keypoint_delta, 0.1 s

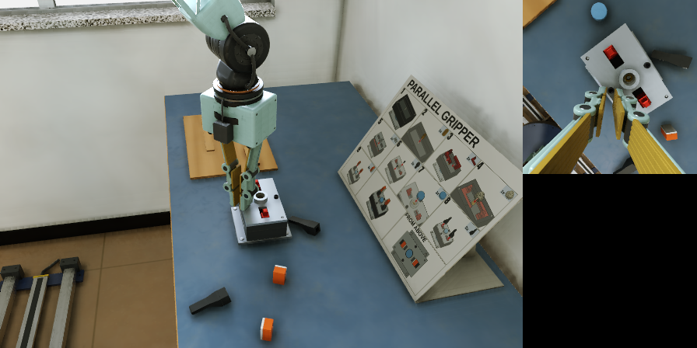R -37 615 735, 0 100 0, 84 0 -54, 13. Camera 710, 1 60 80, 100 -1 0

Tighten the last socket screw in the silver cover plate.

R504500498496500490504500510
